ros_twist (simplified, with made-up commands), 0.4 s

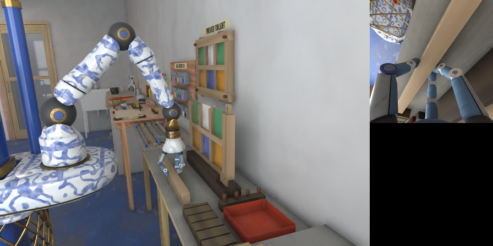R 455 32 837, 1 0 -100, 100 -2 1, 16, tips 0 -34 146, 5 5 146, -5 5 145. Base. Camera 231 -914 1263, 27 94 -22, 96 -29 -4

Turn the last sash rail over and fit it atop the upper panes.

twist: {linear: {x: 0.001, y: 0.000, z: 0.032}, angular: {x: 0.00, y: 0.00, z: 0.00}}
gripper: {position: 0.027}
thumb: {thumb_x: 0.000, thumb_y: 0.000, thumb_z: 0.000}
index: {index_x: 0.000, index_y: 0.000, index_z: 0.000}
middle: {middle_x: 0.000, middle_y: 0.000, middle_z: 0.000}
cmd_vel: {linear: {x: 0.000, y: 0.000}, angular: {z: 0.000}}
